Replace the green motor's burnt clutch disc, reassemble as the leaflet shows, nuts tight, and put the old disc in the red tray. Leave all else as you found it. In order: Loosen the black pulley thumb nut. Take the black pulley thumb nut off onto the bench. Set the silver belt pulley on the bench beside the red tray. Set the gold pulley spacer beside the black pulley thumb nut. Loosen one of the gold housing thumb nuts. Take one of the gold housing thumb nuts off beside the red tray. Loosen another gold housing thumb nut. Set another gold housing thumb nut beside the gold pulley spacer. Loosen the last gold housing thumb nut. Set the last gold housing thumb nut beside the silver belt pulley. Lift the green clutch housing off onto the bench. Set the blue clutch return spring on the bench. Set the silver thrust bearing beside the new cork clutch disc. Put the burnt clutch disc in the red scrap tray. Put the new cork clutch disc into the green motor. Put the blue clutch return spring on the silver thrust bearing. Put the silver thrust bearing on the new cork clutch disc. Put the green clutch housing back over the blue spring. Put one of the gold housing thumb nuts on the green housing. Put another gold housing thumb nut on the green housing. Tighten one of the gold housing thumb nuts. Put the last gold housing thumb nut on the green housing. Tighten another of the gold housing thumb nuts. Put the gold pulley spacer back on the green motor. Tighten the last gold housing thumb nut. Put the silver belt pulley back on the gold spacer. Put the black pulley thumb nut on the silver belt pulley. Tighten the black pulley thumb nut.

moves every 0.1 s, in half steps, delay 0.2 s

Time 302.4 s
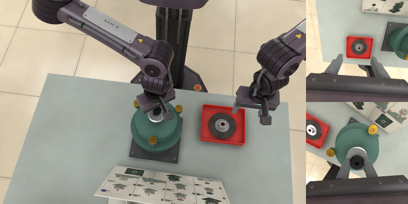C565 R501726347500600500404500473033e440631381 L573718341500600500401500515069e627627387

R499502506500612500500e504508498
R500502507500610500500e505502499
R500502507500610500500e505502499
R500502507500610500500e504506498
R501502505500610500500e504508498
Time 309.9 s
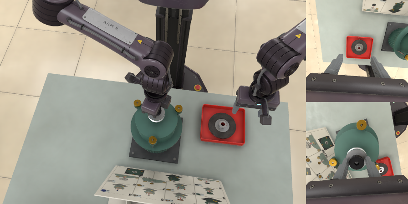C565 R501727347500600500542500591042e439633381 L573717341500600500401500515069e627628387

R499498502500408500500
R498498503498392499500
R498500503498390499500e514472504
R498498503500390500500
R498498503500390500500
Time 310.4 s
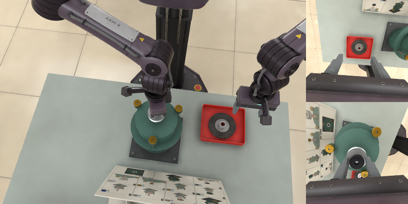C565 R501727347500600500457500591042e442626381 L573717341500600500401500515069e627627387

R498498503500392500500e520472505
R498498503500392500500
R498498503500390500500
R498500503500390500500e525470508
R497498501498392499500
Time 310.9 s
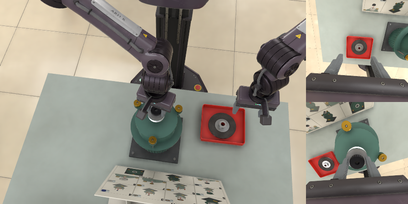C565 R501727347499600500402499519042e447618383 L573718341500600500401500515069e627627387

R499498502498392499500
R498498503500390500500e516488505
R498498503500390500500e505502499
R499498502500392500500e498508496
R497500501500392500500
